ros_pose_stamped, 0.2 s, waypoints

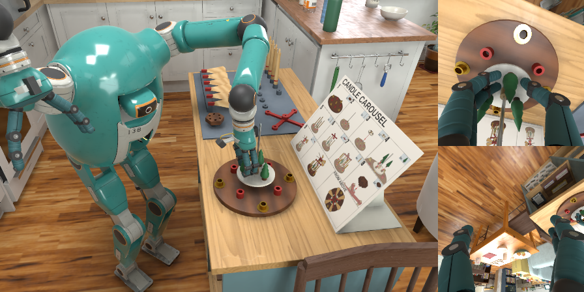R 334 -387 339, 34 0 -94, 0 100 0, 126, tips 0 -75 146, 12 74 147, -12 74 147. L 524 40 81, 6 5 -100, -84 54 -2, 32, tips 0 25 146, 12 -24 147, -12 -24 147. Base. Camera 901 -633 728, -46 66 -60, 82 58 1
right_pose: {position: {x: 0.3338, y: -0.3867, z: 0.3388}, orientation: {x: -0.002, y: 0.985, z: 0.000, w: 0.174}}
right_gripper: {position: 0.1261}
right_thumb: {thumb_x: 0.0000, thumb_y: -0.0749, thumb_z: 0.1456}
right_index: {index_x: 0.0115, index_y: 0.0737, index_z: 0.1467}
right_middle: {middle_x: -0.0115, middle_y: 0.0736, middle_z: 0.1467}
left_pose: {position: {x: 0.5238, y: 0.0397, z: 0.0812}, orientation: {x: -0.480, y: 0.877, z: 0.010, w: 0.038}}
left_gripper: {position: 0.0317}
left_thumb: {thumb_x: 0.0000, thumb_y: 0.0247, thumb_z: 0.1458}
left_index: {index_x: 0.0115, index_y: -0.0239, index_z: 0.1465}
left_middle: {middle_x: -0.0115, middle_y: -0.0243, middle_z: 0.1471}
base: {forward: 0.0000, left: 0.0000, turn_left: 0.000}

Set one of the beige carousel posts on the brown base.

right_pose: {position: {x: 0.3331, y: -0.3872, z: 0.3385}, orientation: {x: 0.003, y: 0.985, z: 0.000, w: 0.174}}
left_pose: {position: {x: 0.5238, y: 0.0397, z: 0.0872}, orientation: {x: -0.479, y: 0.877, z: 0.013, w: 0.034}}
left_gripper: {position: 0.0316}
left_thumb: {thumb_x: 0.0000, thumb_y: 0.0244, thumb_z: 0.1457}
left_index: {index_x: 0.0115, index_y: -0.0241, index_z: 0.1465}
left_middle: {middle_x: -0.0115, middle_y: -0.0240, middle_z: 0.1470}
base: {forward: 0.0001, left: -0.0003, turn_left: 0.001}
